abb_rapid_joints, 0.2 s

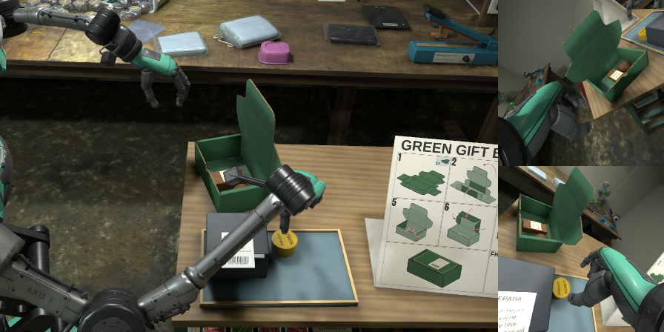R joints 60 30 -23 81 68 -80 -31, 635 -175 935, 9 12 -99, 60 78 15, 42, tips 15 8 125, 15 86 126, 6 43 74, -10 41 66, -21 39 60. L joints 67 78 -49 134 62 -66 42, 476 215 971, 13 -3 -99, -96 25 -13, 40, tips 15 -19 124, 21 -74 125, 4 -74 125, -12 -74 121, -28 -76 109. Torso joints 203. Base. Camera 288 -811 1639, 28 72 -64, 94 -32 6
T_ROB_R: MoveAbsJ [59.8,29.9,-22.7,81.0,67.7,-80.1,-31.2], vmax, fine, tool0;
T_ROB_R: g_MoveTo 41.6;
T_ROB_R: Set_thumb [15.1,7.9,125.0];
T_ROB_R: Set_index [14.7,85.5,125.7];
T_ROB_R: Set_middle [6.3,43.4,74.0];
T_ROB_R: Set_ring [-9.7,40.7,65.5];
T_ROB_R: Set_little [-21.3,38.7,59.8];
T_ROB_L: MoveAbsJ [67.1,78.4,-49.2,134.0,62.2,-65.9,42.4], vmax, fine, tool0;
T_ROB_L: g_MoveTo 40.3;
T_ROB_L: Set_thumb [14.7,-18.9,124.4];
T_ROB_L: Set_index [20.8,-74.2,125.2];
T_ROB_L: Set_middle [4.2,-74.3,125.3];
T_ROB_L: Set_ring [-12.1,-74.5,121.4];
T_ROB_L: Set_little [-27.7,-76.3,109.3];
Set_torso [203.4];
Set_base [0.0,0.0,0.0];

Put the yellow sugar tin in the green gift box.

T_ROB_R: MoveAbsJ [59.0,28.7,-23.2,76.1,70.8,-79.9,-40.8], vmax, fine, tool0;
T_ROB_R: g_MoveTo 44.9;
T_ROB_R: Set_thumb [14.6,6.2,124.9];
T_ROB_R: Set_index [14.8,87.5,125.7];
T_ROB_R: Set_middle [6.3,43.5,73.6];
T_ROB_R: Set_ring [-9.7,40.7,65.0];
T_ROB_R: Set_little [-21.1,38.7,59.9];
T_ROB_L: g_MoveTo 40.6;
T_ROB_L: Set_thumb [14.6,-18.6,124.2];
T_ROB_L: Set_index [20.9,-74.5,125.0];
T_ROB_L: Set_middle [3.5,-74.5,125.3];
T_ROB_L: Set_ring [-12.6,-73.9,121.1];
T_ROB_L: Set_little [-28.0,-75.6,109.2];
Set_base [0.1,0.2,0.0];
